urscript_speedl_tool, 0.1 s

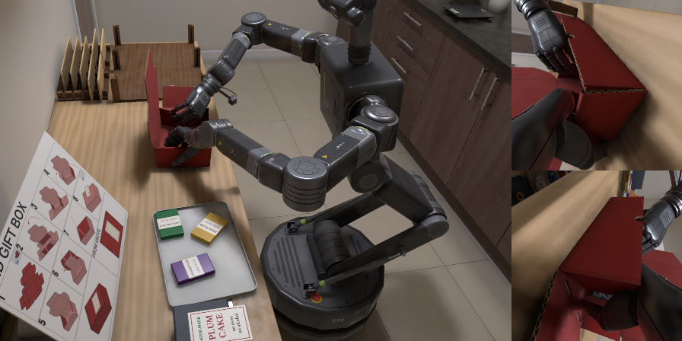R -197 829 1235, -79 61 -9, 11 0 -99, 0, tips 16 40 123, 22 53 126, 4 51 124, -13 49 120, -27 48 109. L -177 829 1046, -62 78 -9, 13 -1 -99, 25, tips 15 -30 123, 21 -72 124, 4 -68 125, -12 -69 122, -28 -71 109. Base. Camera 853, 5 63 77, 100 -7 0

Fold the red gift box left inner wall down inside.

speedl(in_tool([0.000, 0.000, 0.000, 0.00, 0.00, 0.00]), a=5) # right
rq_move(255) # right
set_thumb([-0.005, -0.022, 0.019]) # right
set_index([0.000, 0.000, 0.000]) # right
set_middle([0.000, 0.000, 0.000]) # right
set_ring([0.000, 0.000, 0.000]) # right
set_little([0.000, 0.000, 0.000]) # right
speedl(in_tool([0.000, 0.000, 0.000, 0.00, 0.00, 0.00]), a=5) # left
rq_move(238) # left
set_thumb([0.004, -0.024, -0.004]) # left
set_index([0.000, 0.015, 0.002]) # left
set_middle([-0.001, 0.022, -0.003]) # left
set_ring([0.000, 0.000, 0.000]) # left
set_little([0.000, 0.000, 0.000]) # left
set_base([0.000, 0.000, 0.00])
